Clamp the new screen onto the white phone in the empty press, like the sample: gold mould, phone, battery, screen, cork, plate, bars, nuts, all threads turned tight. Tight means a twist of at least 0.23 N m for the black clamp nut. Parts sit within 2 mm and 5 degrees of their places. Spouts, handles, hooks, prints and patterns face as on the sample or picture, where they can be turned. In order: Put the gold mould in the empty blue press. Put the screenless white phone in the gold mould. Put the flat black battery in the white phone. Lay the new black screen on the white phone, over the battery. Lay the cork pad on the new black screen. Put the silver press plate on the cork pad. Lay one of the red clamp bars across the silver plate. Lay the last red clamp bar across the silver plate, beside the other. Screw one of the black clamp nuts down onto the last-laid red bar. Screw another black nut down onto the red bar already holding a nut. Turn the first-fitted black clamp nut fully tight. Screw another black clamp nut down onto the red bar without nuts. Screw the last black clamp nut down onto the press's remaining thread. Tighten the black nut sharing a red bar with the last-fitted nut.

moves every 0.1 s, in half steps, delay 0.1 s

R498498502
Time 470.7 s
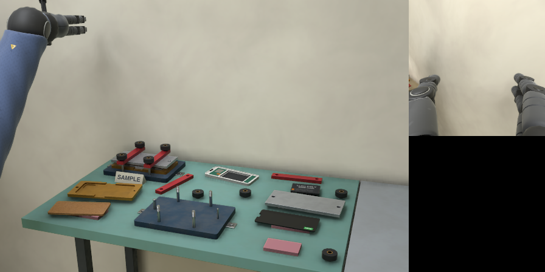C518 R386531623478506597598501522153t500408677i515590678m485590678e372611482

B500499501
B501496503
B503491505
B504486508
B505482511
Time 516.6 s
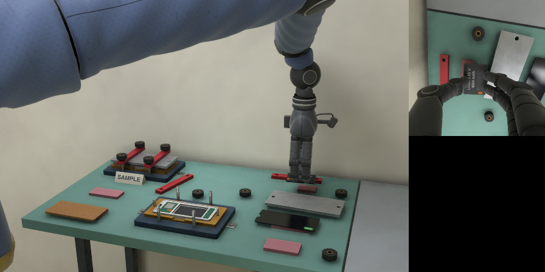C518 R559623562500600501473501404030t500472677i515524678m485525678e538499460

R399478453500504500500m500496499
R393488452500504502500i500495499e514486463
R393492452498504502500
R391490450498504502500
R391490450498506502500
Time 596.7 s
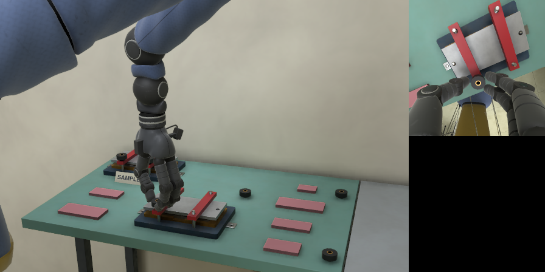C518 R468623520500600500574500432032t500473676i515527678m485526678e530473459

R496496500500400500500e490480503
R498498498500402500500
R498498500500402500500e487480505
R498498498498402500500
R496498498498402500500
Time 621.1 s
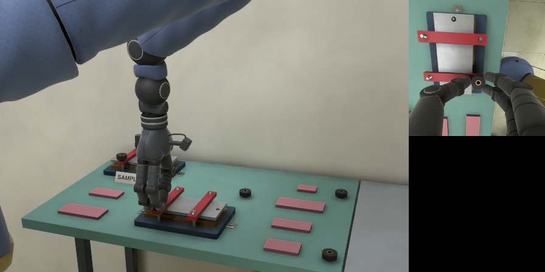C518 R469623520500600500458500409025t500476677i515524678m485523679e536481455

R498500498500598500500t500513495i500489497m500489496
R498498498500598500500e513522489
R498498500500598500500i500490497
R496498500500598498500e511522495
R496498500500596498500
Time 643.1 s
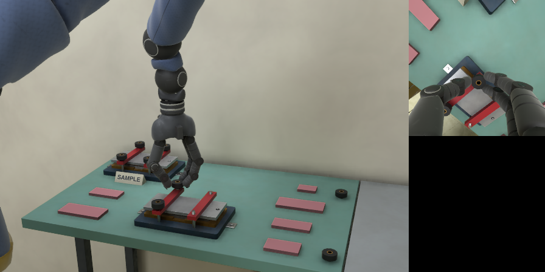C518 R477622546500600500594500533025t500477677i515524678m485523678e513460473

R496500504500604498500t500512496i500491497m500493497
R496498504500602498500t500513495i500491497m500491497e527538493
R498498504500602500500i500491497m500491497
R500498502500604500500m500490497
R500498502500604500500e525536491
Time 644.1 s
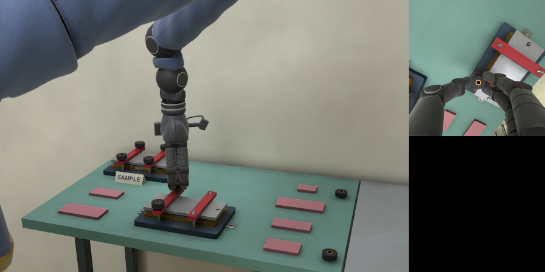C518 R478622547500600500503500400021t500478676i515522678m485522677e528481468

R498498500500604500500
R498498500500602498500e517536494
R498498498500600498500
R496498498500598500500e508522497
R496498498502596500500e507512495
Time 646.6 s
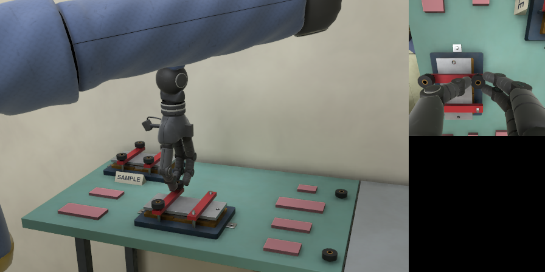C518 R478623546500600500540500592021t500477676i515521677m485521677e539508462

hold
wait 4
R496498500500498500500t500508498i500495499m500495498e498494502
R494498501500490500500t500501500i500499500m500499500e496484504
R496498502500472500500t500499500i500501500m500501500e496478502
R496500500500454500500t500497500i500502500m500502500
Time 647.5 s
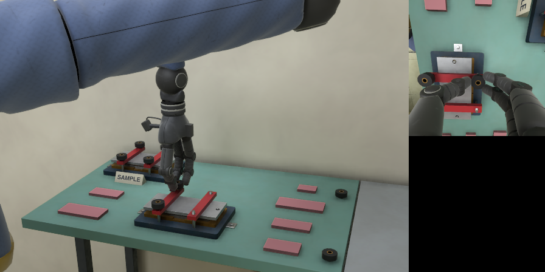C518 R478623546501600500535500594023t500477676i515522678m485522678e538506462

R498500500500428500500i500502500m500503500
R498498500500408500500m500502500e494480503
R500496500500400500500
R500496500500400500500t500499500i500501500m500501500e494474501
R500498500500400500500m500501500
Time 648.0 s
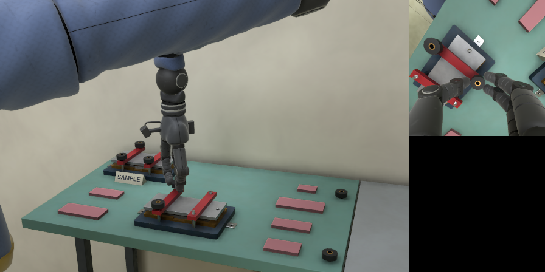C518 R478623546500600500462500593028t500474676i515524678m485525678e537500463

R500496502500398500500t500499500i500501500m500501500e492472503
R500498502498398500500t500499500i500501500m500501500
R500496504498398498500i500501500e487470509
R498498502500400500500
R498498502500400500500e487472507
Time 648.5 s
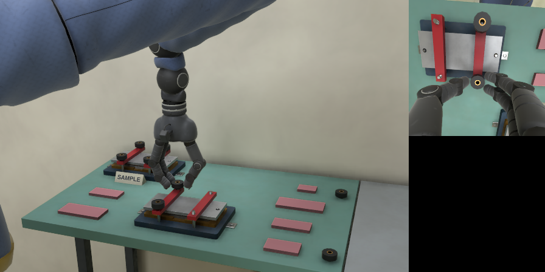C518 R479623546501600500403501525031t500473676i515526678m485526678e534492465

R500496502500400500500
R498498504500398500500e483468510
R496498502500400500500
R496496502500400500500
R498496502500400500500e481470510
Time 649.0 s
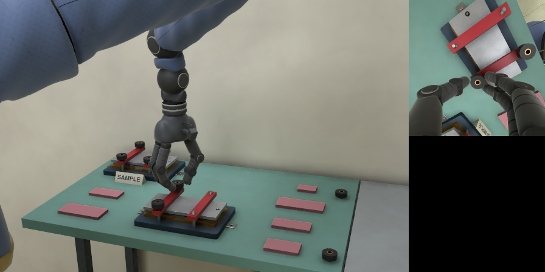C518 R478623547500600500422500438031t500473676i515526678m485526678e530484467

R498498502500398500500
R496498500498400498500
R496496502500398498500e476470513
R494498501500398500500
R496496500500398500500e477468511
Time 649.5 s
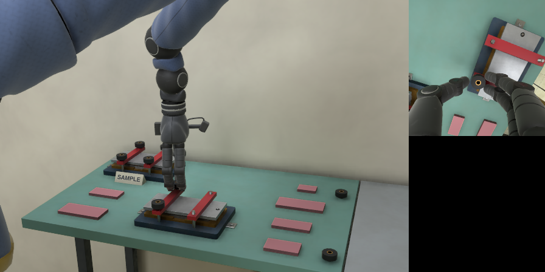C518 R478623547501600500503500400031t500473676i515526678m485526678e524475470

R496498498498398500500
R496496500500400500500
R494498499500398500500e473470511
R496496498500398500500
R496498498498400500500
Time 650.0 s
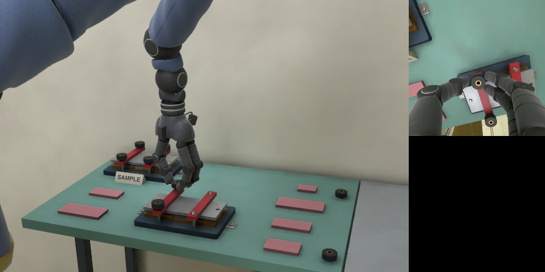C518 R478623547501600501577500436031t500473676i515526678m485526678e517465473

R498498498498400500500e468470515
R498498498500400500500
R498496498500400500500
R498496498500400500500e464472514
R498496500500424500500
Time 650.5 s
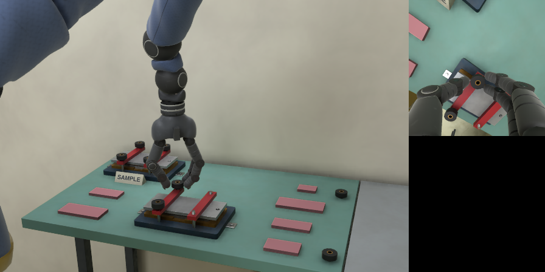C518 R478623546501600500595499531031t500473676i515526678m485526678e508457476

R498496500500466500500
R498498498500492500500
hold
hold
Rt500505500i500495500m500496500
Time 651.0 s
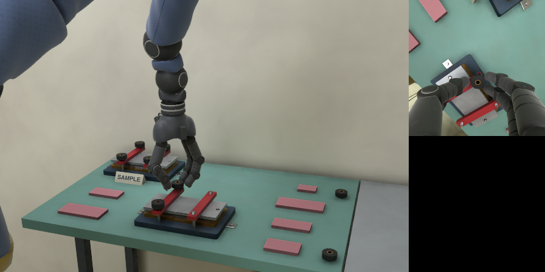C518 R478623546501600501584499554031t500473676i515526678m485526678e504453477

Re516516498
R496498500500508500500t500505500i500495500m500496500e533530492
R496498500500518500500t500499500i500500499m500496500e535534490
R496498502500544500500t500501500i500499500m500499500
R496498502500576500500t500506498i500495499m500497499
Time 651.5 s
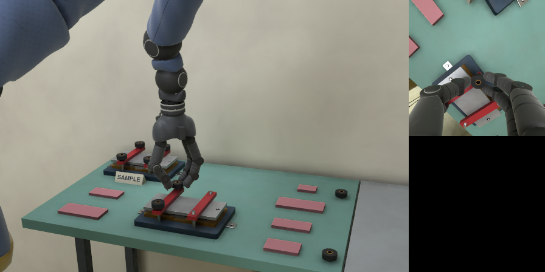C518 R478623546501600501589499545025t500476677i515523678m485522678e509457475

R496500502500596500500t500511496i500491497m500493497
R498500502500602500500t500513495i500489496m500491496e531538491
R498498502500602500500i500490497m500491497
R498498502500602500500
R498498502500602500500
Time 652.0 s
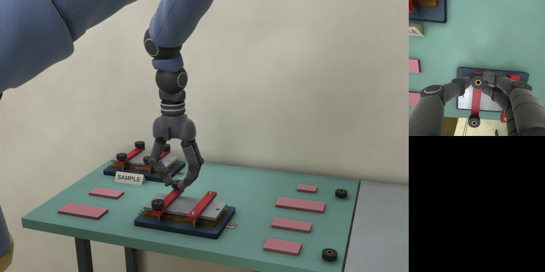C518 R477623547500600500592500460021t500478676i515522678m485521677e517466472

R498498502500604498500e527536491
R498498500500604498500
R498498500500602500500
R498498500500604500500e525540491
R498498498500604500500
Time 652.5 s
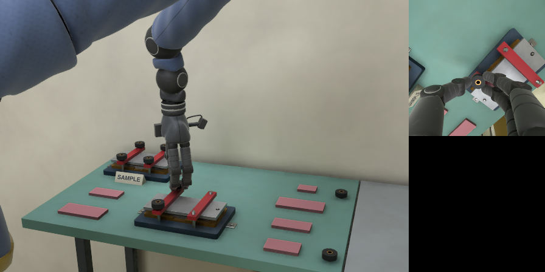C518 R478623547500600500530500405021t500478676i515522678m485521677e525476469

R498500498500602500500e521536492
R498498498500604500500
R498498498500604498500
R496500498500600498500e517538494
R496500498502600500500
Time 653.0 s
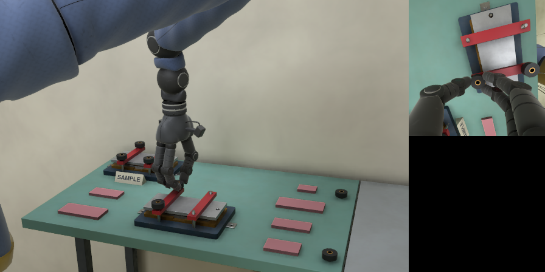C518 R479623547501600500433501426021t500477676i515521678m485521677e530485467

R496498498502596500500e517534490
R496498498500592500500e508520497
R494500497500592500500e502512502
R494500497500596500500
R494498497500596500500e513530493
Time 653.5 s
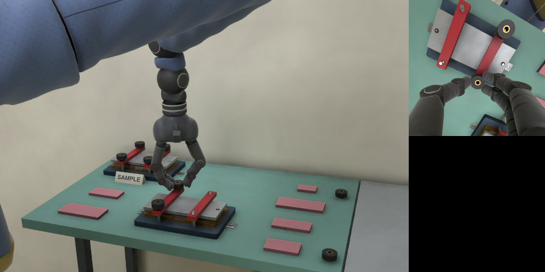C518 R479623546501600500400501504021t500477676i515521678m485520677e533490465

R494498497500598500500
R494500497500598500500e511530495
R492500499500598500500
R492500499500598500500
R492500499502598500500e508534497
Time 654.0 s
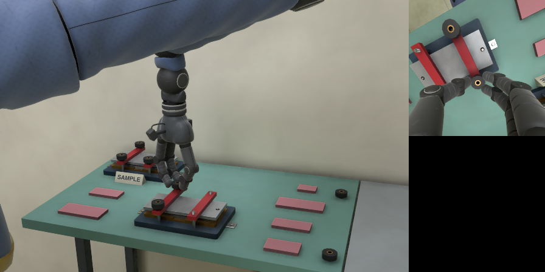C518 R479623546501600500441500581021t500477676i515521678m485520677e536498463

R492498499502598500500e506526497
R492500499500598500500e506528499
R492500501500598500500e506532499
R492500501500582500500e504528500
R494500501500546500500
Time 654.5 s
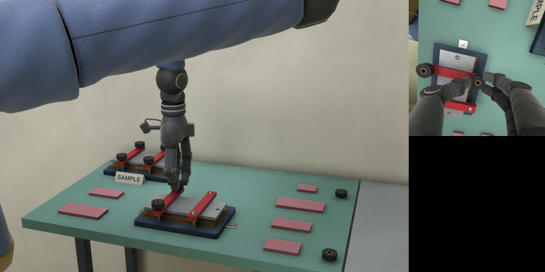C518 R478623546501600500526500596021t500478676i515521678m485521677e538505462

hold
hold
R498498500500500500500
hold
hold
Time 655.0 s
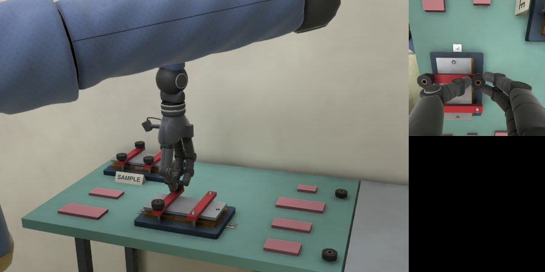C518 R478623546500600500539500592021t500478676i515521678m485521677e538507462

hold
hold
R496498502500496500500t500506498i500496499m500496499e498492502
R494500501500490500500t500499500i500501500m500501500e493476505
R494500499500474500500t500498500i500502500m500502500e489462507
R496498500500452500500t500497500i500503500m500503500
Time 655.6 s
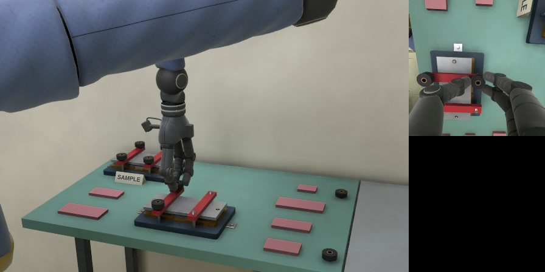C518 R478623546500600500534500594024t500476676i515523678m485522678e538504463

R496498500500428500500e489474507
R498498500500410500500m500502500
R500498500500400500500
R500498500500400500500e489474505
R500496502500398498500i500501500
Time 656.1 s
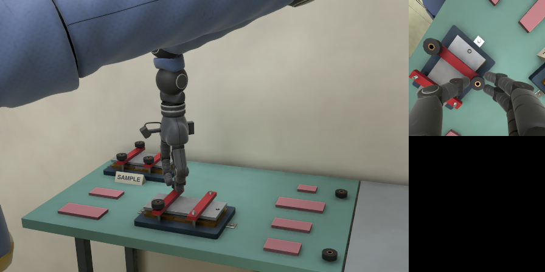C518 R478623546500600500461500592029t500474676i515525678m485525678e536496464

R500496502500398498500t500499500m500501500
R500498500498404500500e496492504
R500498502498408500500
R498498502498408500500
R498498502500404500500t500499500
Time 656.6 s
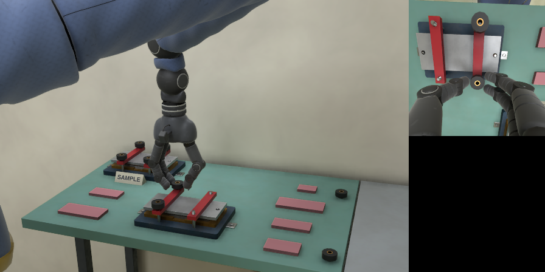C518 R479623546501600500404500528031t500473676i515526678m485526678e533490465

R498496502500402500500e485470506
R498496502500400500500
R496496502500400500500
R498498502500400500500e481470512
R498498502500400500500
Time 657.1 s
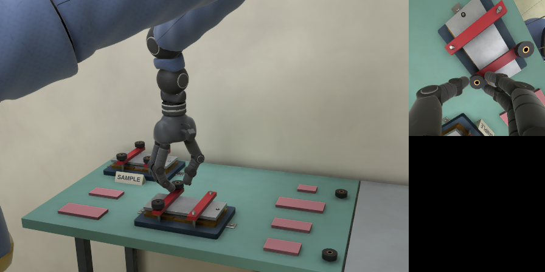C518 R478623547500600500419500441031t500472676i515526678m485526678e529482467

R496498502500398498500
R496498502500398500500e477470511
R496496502498400500500
R496496500500398500500
R494496499500400500500e477470511
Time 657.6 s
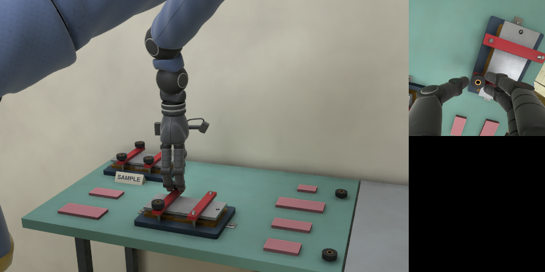C518 R478623547501600500499500400032t500472676i515526678m485526678e522473470

R496498500500400500500
R496498500500400500500
R496498498500400500500e470468513
R496496498500400500500
R496496498500398500500
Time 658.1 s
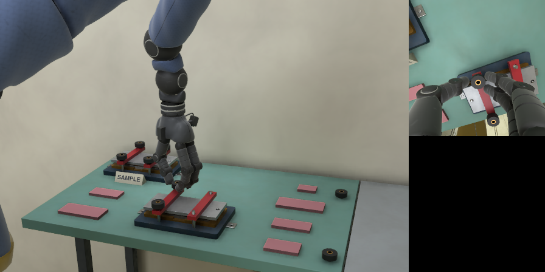C518 R478623547500600500573500431032t500472676i515526678m485526678e515464473

R496498498498398500500
R498498498498396500500e462470518
R498496500500396500500
R498496500500394500500
R498496498500418500500e468480513
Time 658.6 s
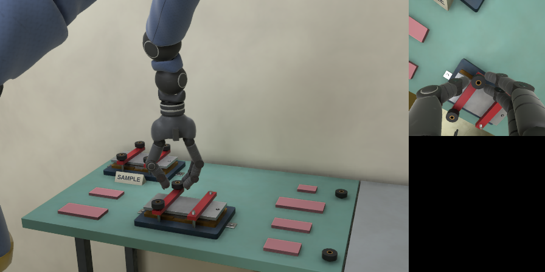C518 R477623546501600500596499528032t500472676i515526678m485526678e505455477

R498498498500458500500
hold
hold
Rt500503500i500496500m500497500e512512499
R498498500500504500500t500504500i500495500m500496500e525520495
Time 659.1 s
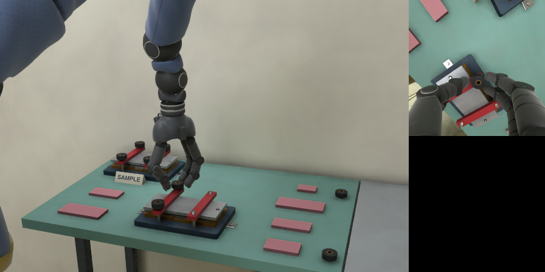C518 R477623546500600500584500554031t500472676i515526678m485526678e501451479

R498498500500512500500t500504500i500495500m500496500e540532488
R496498502500526500500t500504500i500500499m500496500e554548482
R496498502500556498500t500504500i500501499m500501500e561558479
R496498502500586498500t500501499i500496499m500498499
R498498502500600500500t500505498i500492498m500494498
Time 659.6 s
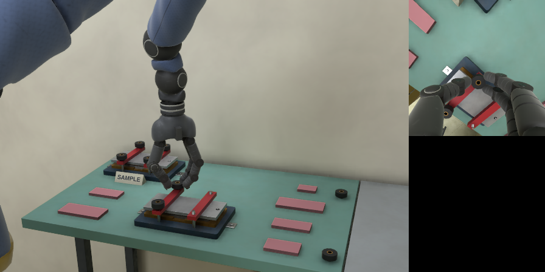C518 R477623546500600500594499534024t500477676i515524678m485523678e512460474

R498498504500602500500t500510496i500489497m500490497
R498498502500602500500t500511496i500489497e529538491
R496498502500604498500t500511496
R498498502500604498500
R498500502502602500500e525538491
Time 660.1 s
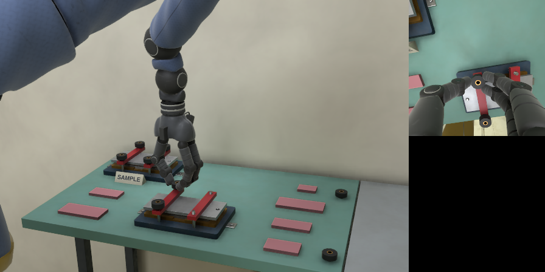C518 R478623547501600500584500445021t500478676i515521678m485521677e521470471

R498498502502604500500
R498498502500604500500
R498500502500604500500
R498500500500602500500e521538492
R498498500502602500500
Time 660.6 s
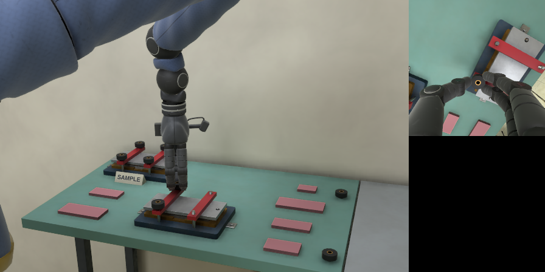C518 R478623547500600500495500400021t500478676i515521678m485521677e527480468

R498500500500604498500
R498498500500602500500e517538494
R498500500500602500500
R498500498502602500500
R496498498502596498500e509518495
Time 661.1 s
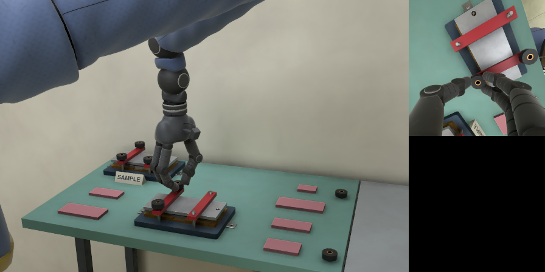C518 R479623547500600500416500445021t500478676i515521678m485520677e532489466

R496500498500592498500e502506500
R496500500500592500500
R496498500500596500500e513532493
R496500498500598500500
R496500498500598500500e511530495
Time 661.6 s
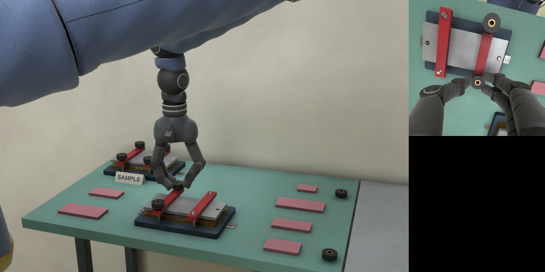C518 R479623546501600500404500529021t500477676i515521678m485520677e535494464

R494498497502598500500
R494500497500598498500
R494500499500596500500e508532497
R494500499500598500500
R492500499500598500500e509528495
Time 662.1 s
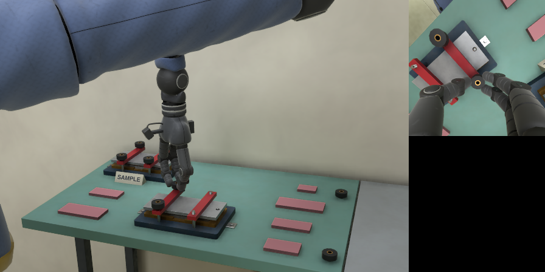C518 R479623546500600500463500593021t500477676i515521678m485520677e537502463

R494500499500598500500e506528497
R492500501500594498500
R494500499500566498500
R494500499500528500500
hold
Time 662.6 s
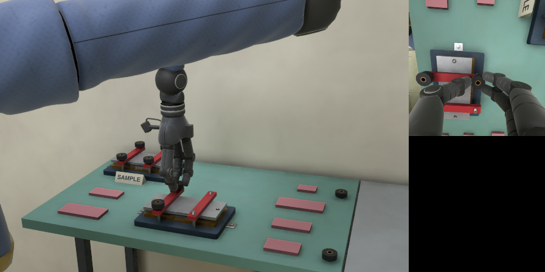C518 R478623546501600500536499593021t500478676i515521678m485520677e539508462

hold
R498498500500500500500
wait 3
R498498500500500500500
hold
hold
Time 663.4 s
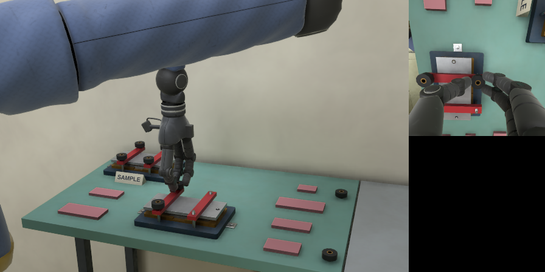C518 R478623546500600501537499593021t500478676i515521678m485520677e539508462

hold
R496498500500496500500t500509497i500493498m500494498e496490504
R494500499500490500500t500503499i500497499m500498499e493482505
R496500500500474500500t500499500i500501500m500501500e493482505
R496498500500454500500t500498500i500502500m500502500
R498498500498428500500t500497500i500502500m500503500
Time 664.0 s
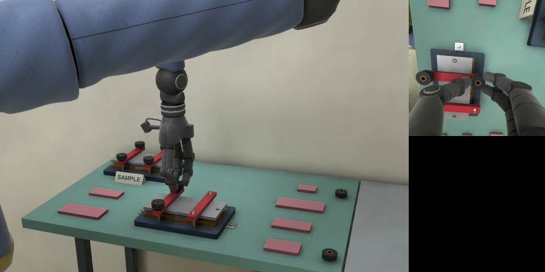C518 R478623546501600501528499596023t500477676i515522678m485521677e538505462

R498500500498410500500i500502500
R500498502500404500500t500499500e494472501
R500496500500402500500
R498496500500400500500i500501500
R498498502500400500500i500501500m500501500e491476505
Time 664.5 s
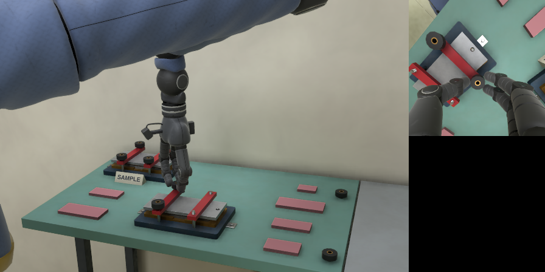C518 R478623546500600500453500588028t500474676i515525678m485524677e536498463

R500498502500400500500t500499500i500501500
R500496502500402498500i500501500m500501501
R500496502498402498500t500498501m500501501e487472509
R498498502498400500500
R498498504498400500500e487470507
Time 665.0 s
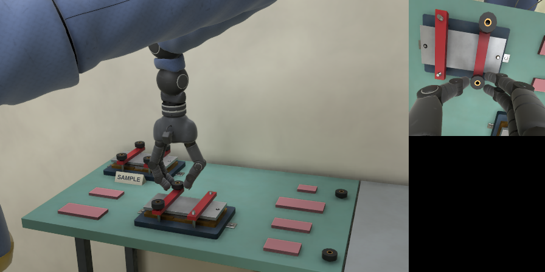C518 R479623546501600501403501526030t500473676i515526678m485525678e533491465

R498498502500400500500
R498496502500402500500e485468506
R498496502500402500500
R496498502500400500500
R496498502500396500500e479470512
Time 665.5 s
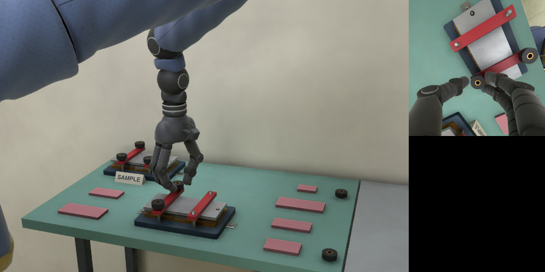C518 R479623547501600500426501433032t500472677i515526678m485526678e529482467

R496498502498398500500
R496496502500398500500
R494498499500398500500e479468510
R496496500500396500500
R496496500500396500500
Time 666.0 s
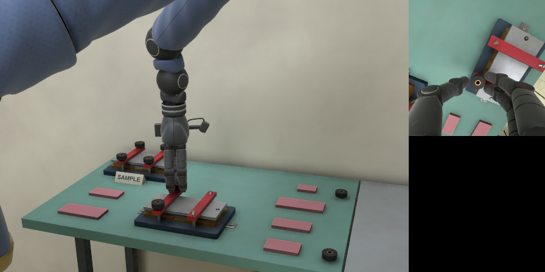C518 R478624547501600500511500401032t500472677i515526678m485526678e523473470

R496498500500396500500e472468513
R494498499500398500500
R496496500500396500500
R496496498498396500500e468470515
R498496496498396500500
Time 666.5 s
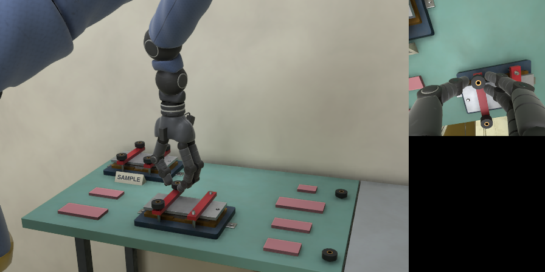C518 R478623547500600500588500452032t500472677i515526678m485526678e515464473

R496496498500396500500e466468514
R498498498500398500500
R498498498500400500500
R498498500500430500500
hold
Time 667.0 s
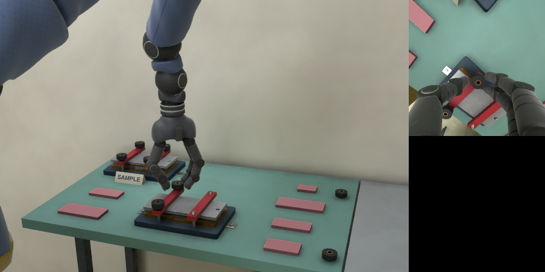C518 R477623546501600500591499542032t500472677i515526678m485526678e506455477

R498498500500496500500
hold
Rt500503500i500498500m500497500
Rt500506500i500495500m500495500
R496498500500502500500m500495500e515514496
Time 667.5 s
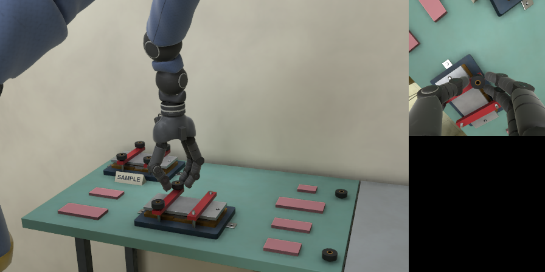C518 R478623546500600500584499554031t500473677i515526678m485525678e505454477

R496498500500510500500t500506500i500495500m500495500e531528489
R498498500500522500500t500504499i500498499m500497499e533532490
R498498502500550500500t500514494i500489496m500488495
R496498502500580500500t500524489i500482493m500481492
R498498502500598500500t500528486i500478491m500478491
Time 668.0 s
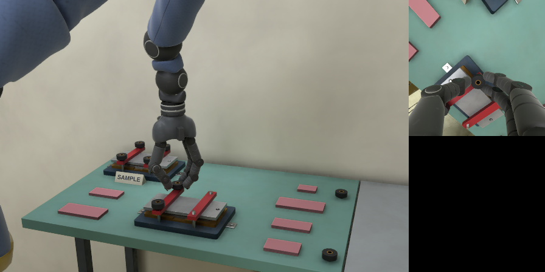C518 R477623546500600500593500537022t500478677i515522678m485521678e511459475

R498498504500602498500
R498496502500602498500t500527487i500478492m500478492e529536491
R498496502500602500500
R500498502502604500500e529538489
R500496502502604500500
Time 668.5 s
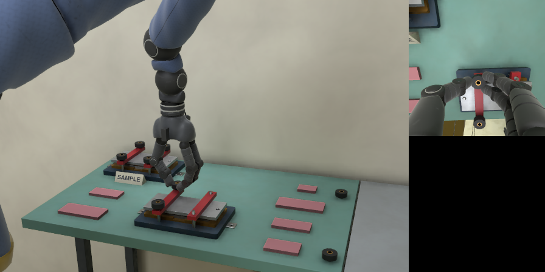C518 R478623547501600500586500449019t500479676i515521678m485520678e519469472

R498496502500604500500
R500498500500602500500e523536491
R498498500500602500500
R498498500500602498500
R498498500502602498500
